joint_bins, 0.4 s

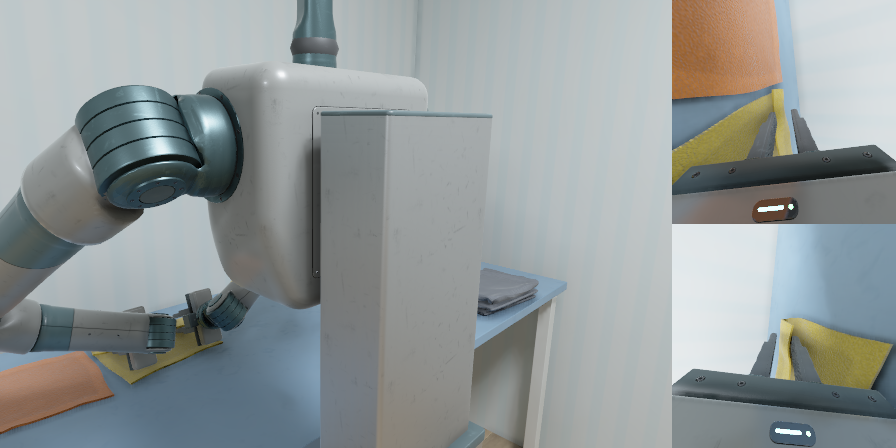R joints 65 19 -123 99 -11 -84 33, 665 -76 33, 91 -1 -41, -41 1 -91, 28. L joints 53 25 -106 99 -20 -79 19, 665 88 34, 91 0 -40, 40 0 91, 28. Torso joints 815. Base. Camera -443 455 563, 69 -69 -22, -71 -71 1

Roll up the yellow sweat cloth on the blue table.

129 134 127 131 125 130 129 55 130 134 125 131 127 130 131 56 128 128 128 128
